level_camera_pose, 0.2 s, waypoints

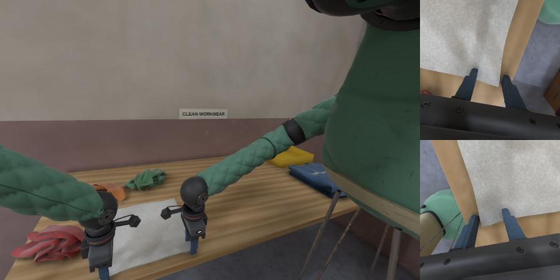R -30 517 508, -2 100 5, -40 -6 91, 44. L -258 517 401, -2 100 5, 40 5 -91, 44. Base. Camera 531, 2 28 96, 100 -7 0
R493629377498600505460494591044 L436629350498600505540505409044 B500500500

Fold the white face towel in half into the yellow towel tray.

R493630377498600505460494591039 L436630350498600504540505409040
